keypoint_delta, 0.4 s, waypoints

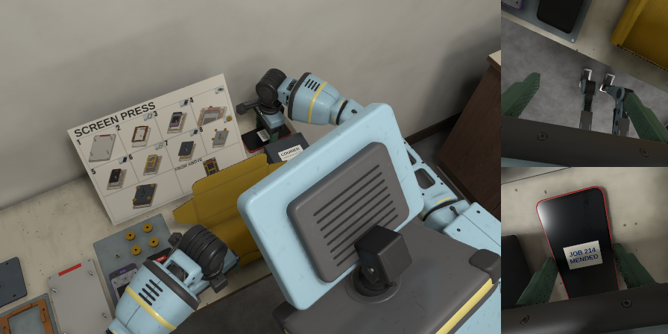R 28 1134 846, -7 100 -4, -47 1 88, 71. L -102 995 324, 0 100 0, 78 0 62, 110. Base. Camera 1148, -2 84 54, 100 2 0

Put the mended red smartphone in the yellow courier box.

R518384477495500510506499490 L500500500 B500500500
